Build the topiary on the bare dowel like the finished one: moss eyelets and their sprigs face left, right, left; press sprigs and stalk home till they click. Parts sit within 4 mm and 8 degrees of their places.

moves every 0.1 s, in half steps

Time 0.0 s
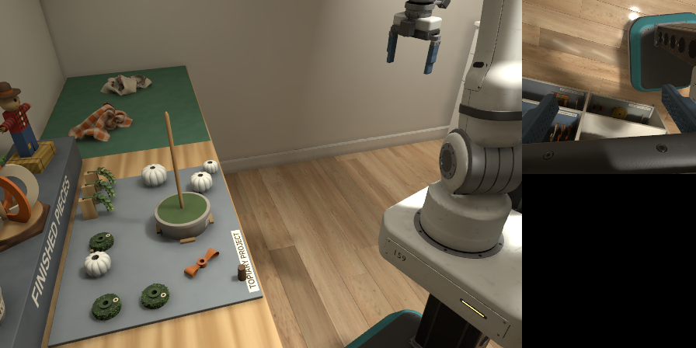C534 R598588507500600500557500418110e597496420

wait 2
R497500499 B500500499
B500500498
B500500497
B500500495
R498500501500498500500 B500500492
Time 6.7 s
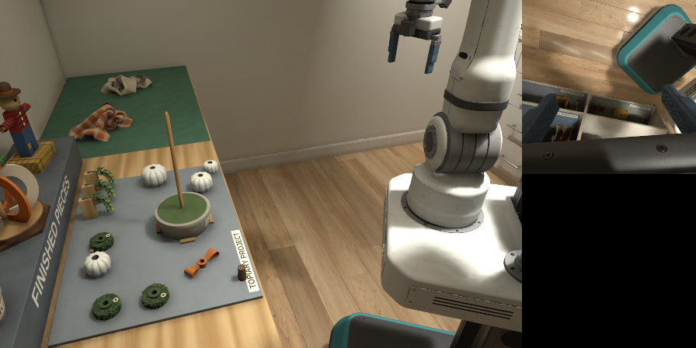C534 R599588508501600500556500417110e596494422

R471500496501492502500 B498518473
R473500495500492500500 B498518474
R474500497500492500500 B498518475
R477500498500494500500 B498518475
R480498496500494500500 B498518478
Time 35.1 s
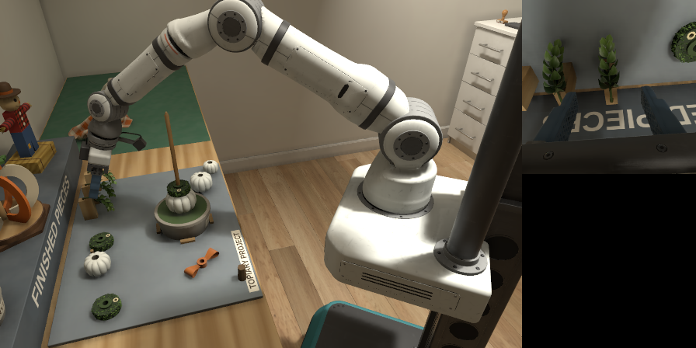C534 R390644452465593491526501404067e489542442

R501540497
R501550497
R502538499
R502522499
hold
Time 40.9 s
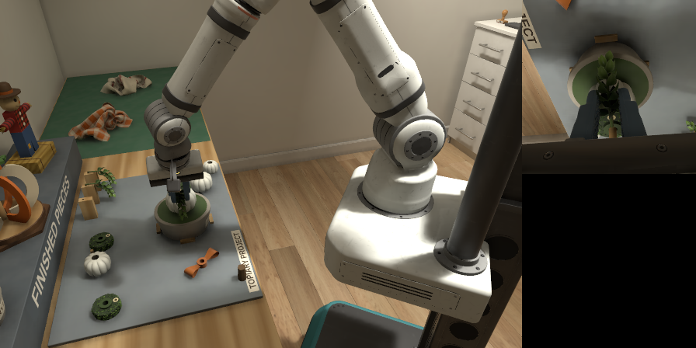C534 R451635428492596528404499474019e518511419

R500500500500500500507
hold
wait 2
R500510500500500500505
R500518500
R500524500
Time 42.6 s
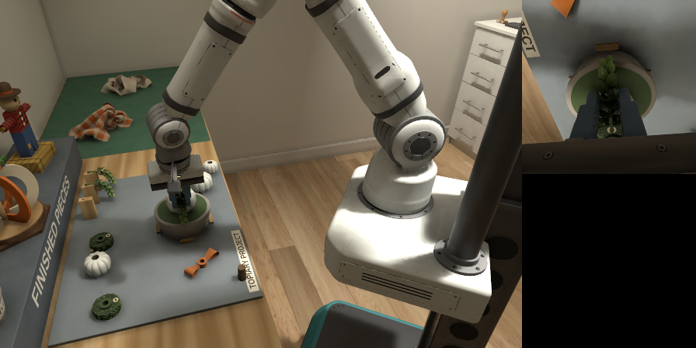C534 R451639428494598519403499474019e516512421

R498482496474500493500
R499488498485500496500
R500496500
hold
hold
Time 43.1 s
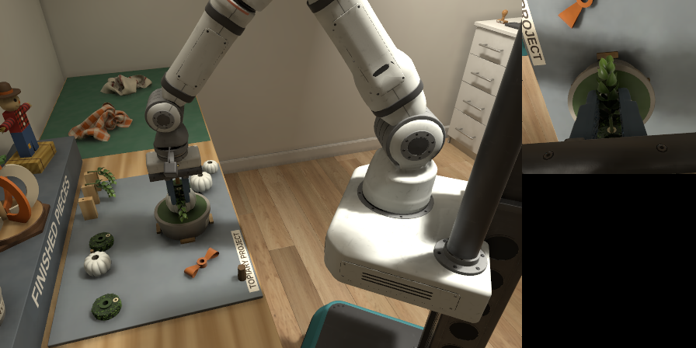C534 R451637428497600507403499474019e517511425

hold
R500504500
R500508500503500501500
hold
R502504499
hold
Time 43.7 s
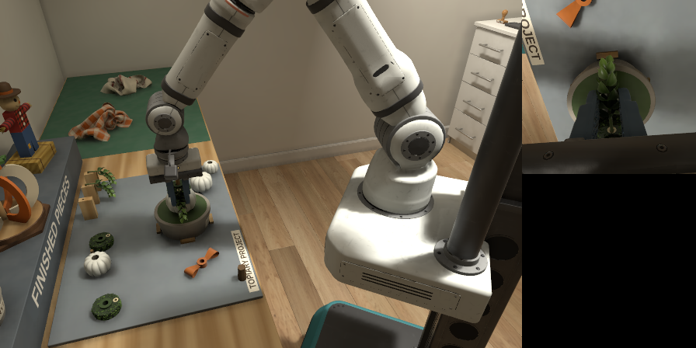C534 R451638428497600509403499474019e516512424

hold
hold
R502502499499500498511
hold
hold
R500500500498500501500
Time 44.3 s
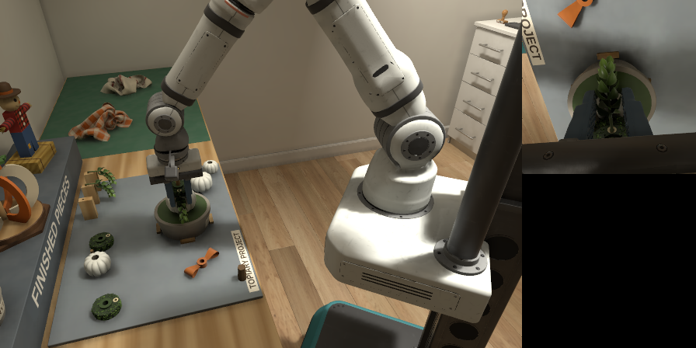C534 R451638427497600509404500474030e516512424

hold
hold
hold
hold
R500480500500500500540
R503460501500500500540
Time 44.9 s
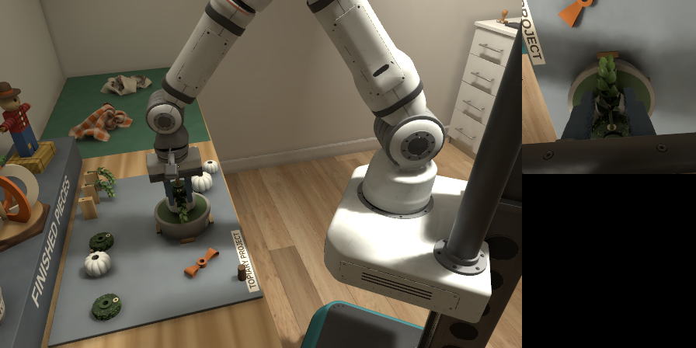C534 R451636428497600509404499474035e517511424

R518448505499498498540
R541452511497496499536
R570466524492492497500
R588480539487490495500
R584500557480490492500
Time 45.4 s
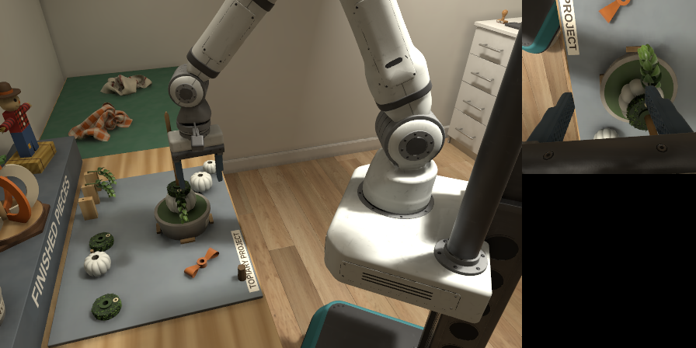C534 R466627434499600502405500468075e530504428

R565518568473490491500
R535532576467492487500
R510536580464492486500
R485536579463494485500
R474536575463494485500
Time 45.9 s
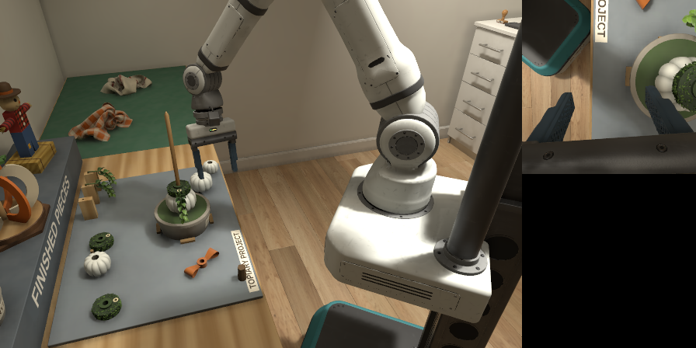C534 R470635453511596473407500462075e524509444

R465534573463496485500
R460532573463496485500
R456530573463496485500
R455532571463496485500
R456532569464498486500
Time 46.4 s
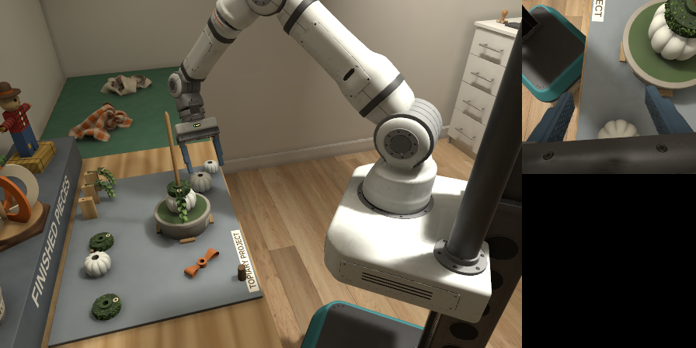C534 R460643471525580445409500459075e506531465

R460534564467498487500
R471534550475498490500
R481532529485498492500
R492518511
R497506504
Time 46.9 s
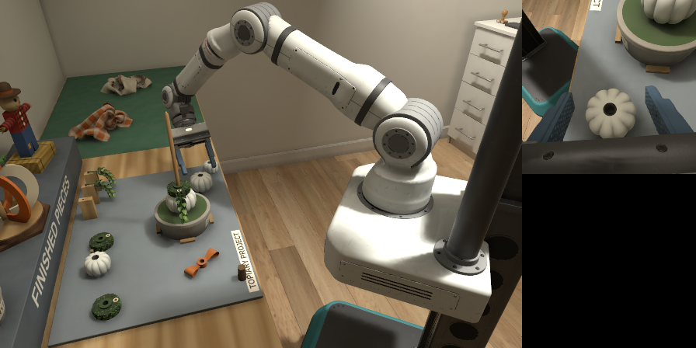C534 R454650480531568434410500457075e498554477

hold
hold
hold
R500514500
R500532500
R500548500498500501500
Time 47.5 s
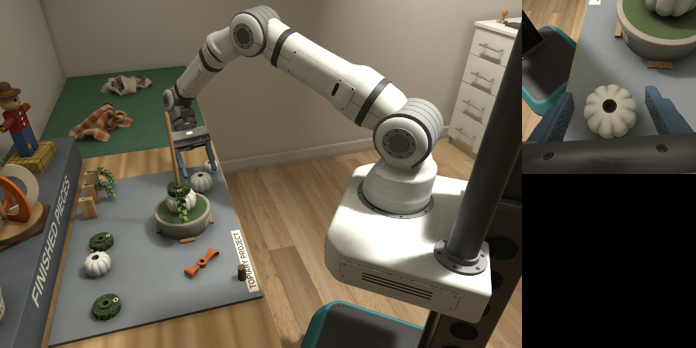C534 R454654480531569434410500457075e497555478

R500552500
R502544499
R502532499
R500516500
hold
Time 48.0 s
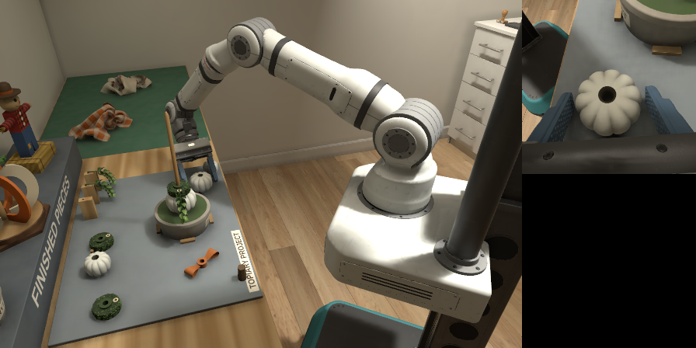C534 R454662480531568434409499457075e495562479

hold
hold
R500500500500500500486
hold
hold
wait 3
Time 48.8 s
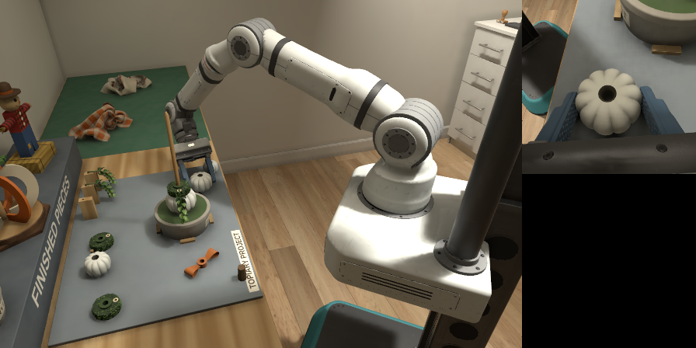C534 R454662480531568434409500458064e495562479

R502488499500500500496
R502470499
R500442496
R500418491502502499500
R498398483499504498500
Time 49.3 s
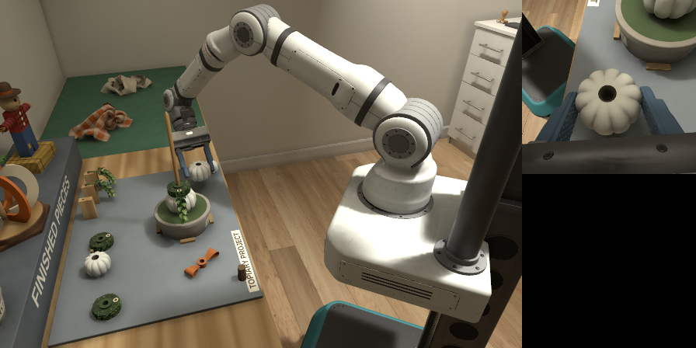C534 R454650479530569434409500458064e497555477

R498390474499506498500
R498388470497508499500
R498388465497508499500
R498390463497508499500
R495390462497508499500
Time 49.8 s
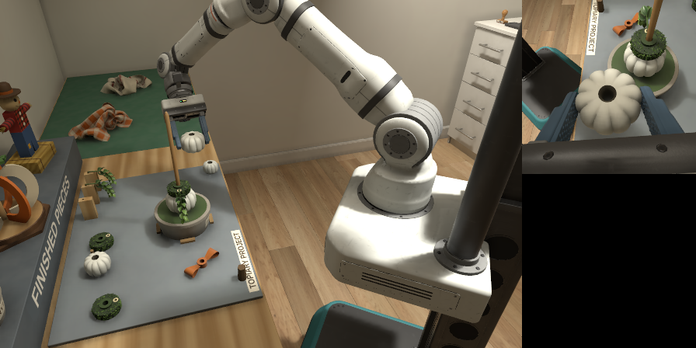C534 R454622471526568431407500465064e505536470

R496390464497508499500
R498390463497508499500
R498390461497508499500
R497392457498508501500
R494396452498508501500
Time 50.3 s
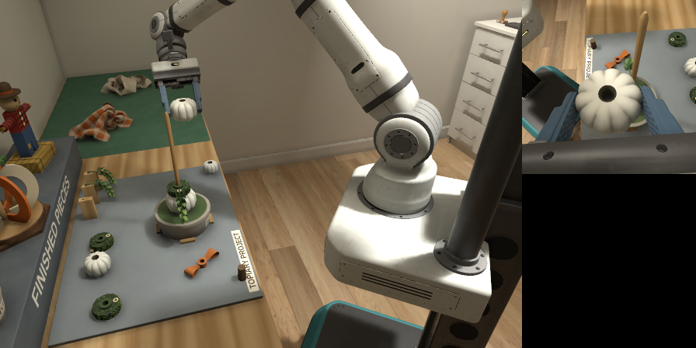C534 R453595461521567429404500471064e514521461

R491402444500510500500
R486418431500512500500
R483442419502512499500
R482466422503510501500
R483488439503508501500
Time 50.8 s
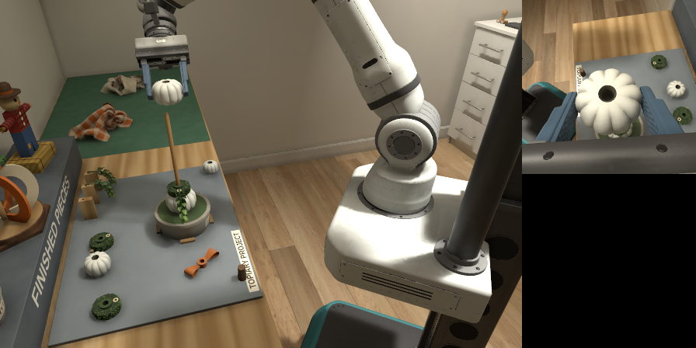C534 R449579443515568428402500480064e521512450

R489500463
R494502483500502500500
hold
hold
hold
R501514502
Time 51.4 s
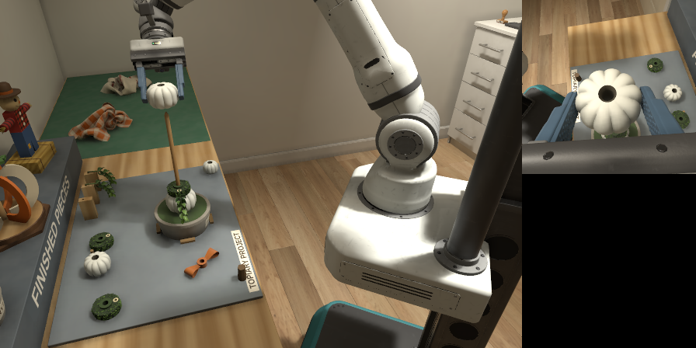C534 R448580439513568428402500482064e522511448

R501528502
R501540502
R501546502
R502564499
R500584500
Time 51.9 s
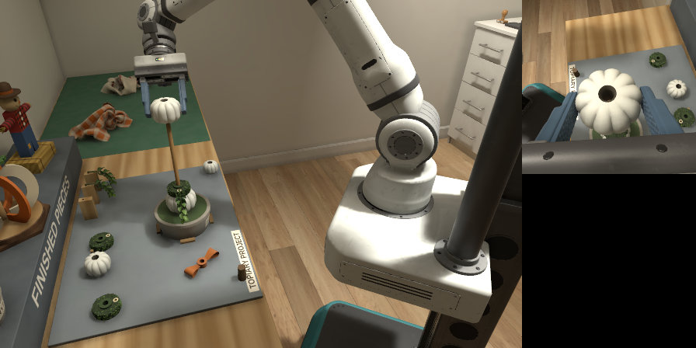C534 R448590440513568428402500482064e519513449

R500602500
R500608500
R500610500
R500608500
R500598500
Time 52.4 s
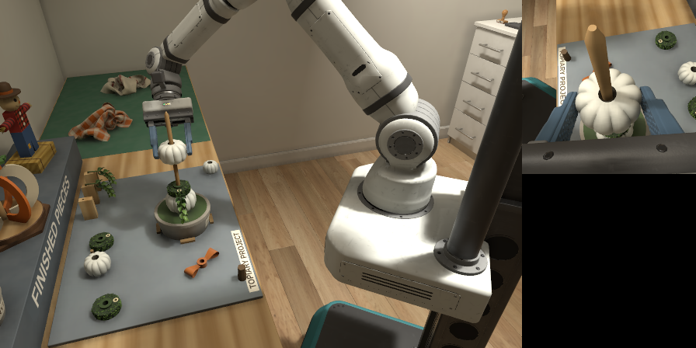C534 R448617440514568428402500481064e509522453

R501582502
R501558502
R500538500
R500518500
hold
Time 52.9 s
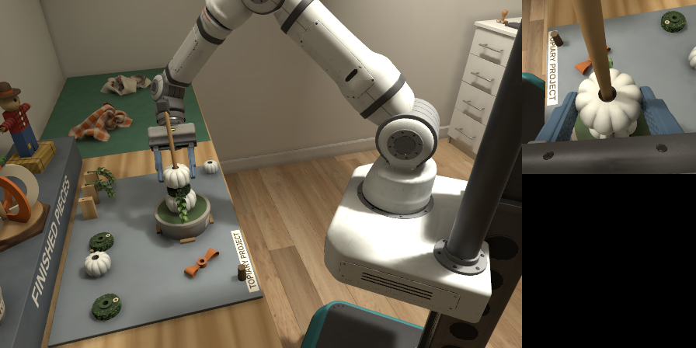C534 R448631440514568428402500481064e504528455

hold
R500498500500500500512
hold
hold
hold
hold
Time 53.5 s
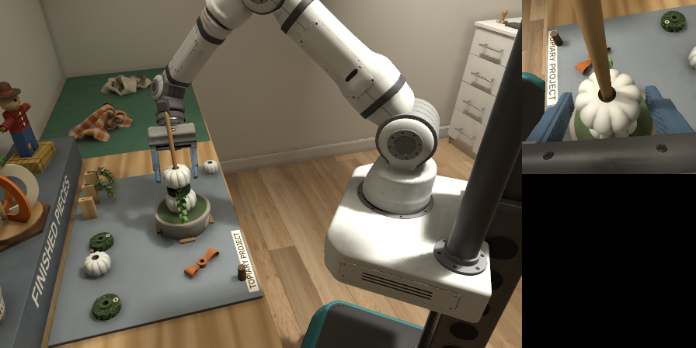C534 R448630440513568428402500481076e504528455

hold
R498486514
R493470530
R476450543503496501500
R458442541503492501500
R438444519505486502500
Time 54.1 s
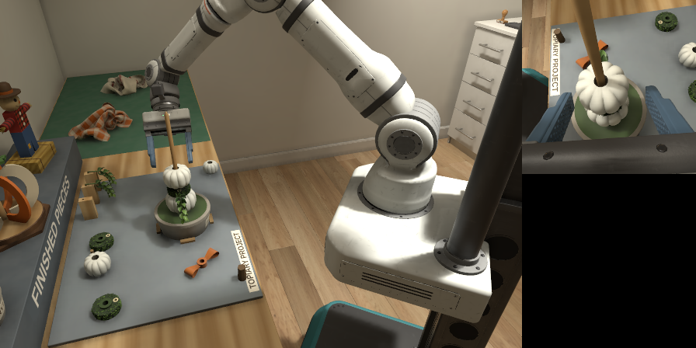C534 R443622447515569429402500479076e504528457

R427458491505484502500
R425478452507484501500
R431496423507488501500
R443514403506492504500
R458528396506496504500
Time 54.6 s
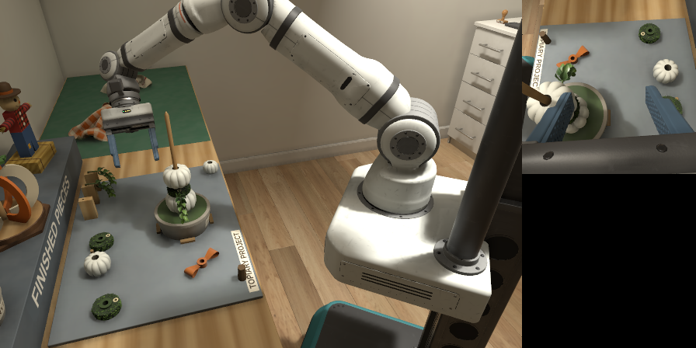C534 R426617435522573436405500468076e495536449

R469540392506498504500
R477546393505500502500
R484552394505500502500
R489556396506500504500
R494560396506498504500
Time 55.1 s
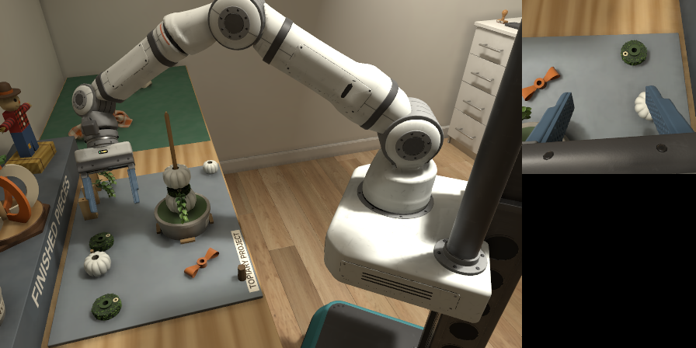C534 R421629408521577440406500466076e490540435

R494562398506500504500
R495562400508500503500
R496564402508500503500
R496566406506500504500
R496568419504500503500
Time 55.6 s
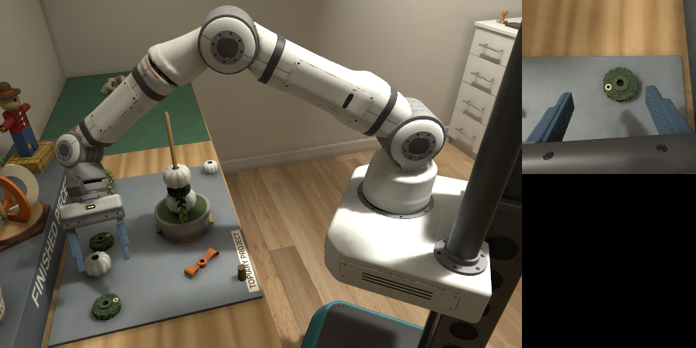C534 R420645383520581445406500466076e485546420

R497560444504500503500
R498548470
R499528489
hold
hold
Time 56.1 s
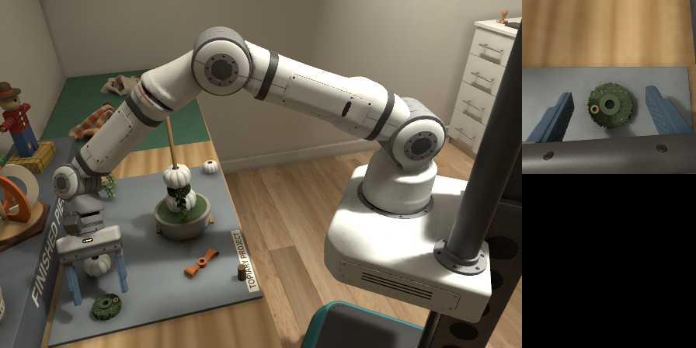C534 R419656375519582446406499466076e483553415

hold
hold
R501518502500500500490
R503536501
R502546499
R499536498
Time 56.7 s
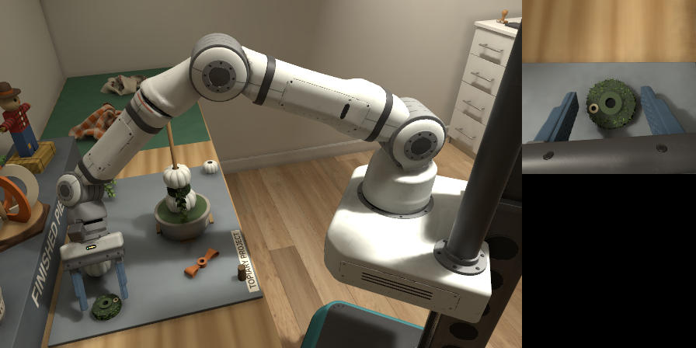C534 R420661375519582446406499466066e481556415

R500520500
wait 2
R500500500
hold
R500500500500500500486
hold
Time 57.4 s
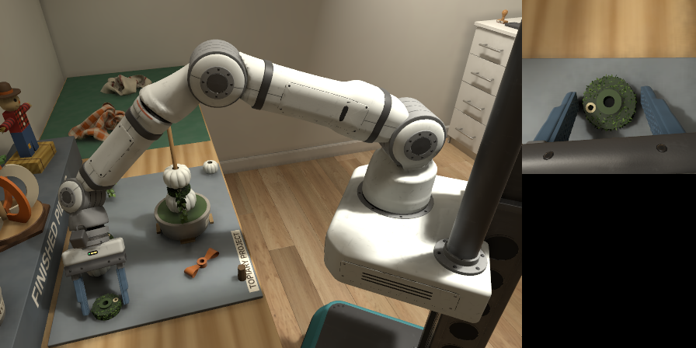C534 R419664375519582446406499466066e481558415

hold
hold
hold
hold
R500488500
R501468502
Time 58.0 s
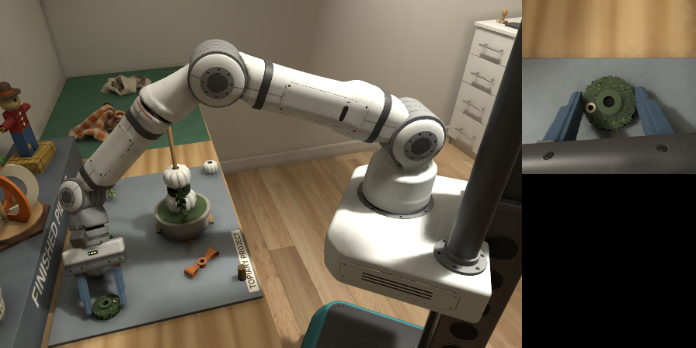C534 R419663375519582446406499466054e481558415

R505438511502494499500
R514414524502486499500
R522400540500476500500
R529396555500468500500
R534398564500462500500
